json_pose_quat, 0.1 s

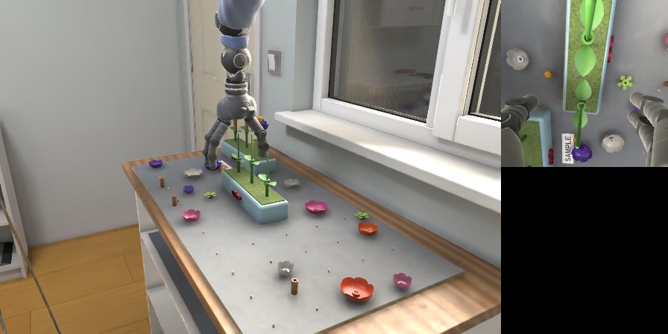R 723 -2 114, 2 3 -100, -100 4 -1, 138, tips 0 -81 177, 15 79 179, -15 80 179. Base. Camera 262 -943 469, 44 83 -35, 88 -47 0
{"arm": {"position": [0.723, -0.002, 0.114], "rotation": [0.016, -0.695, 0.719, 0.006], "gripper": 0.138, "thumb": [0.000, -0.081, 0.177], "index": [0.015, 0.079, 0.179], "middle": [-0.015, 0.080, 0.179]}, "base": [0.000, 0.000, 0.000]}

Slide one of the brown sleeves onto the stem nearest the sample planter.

{"arm": {"position": [0.723, -0.002, 0.144], "gripper": 0.123, "thumb": [0.000, -0.075, 0.177], "index": [0.015, 0.068, 0.178], "middle": [-0.015, 0.069, 0.178]}}
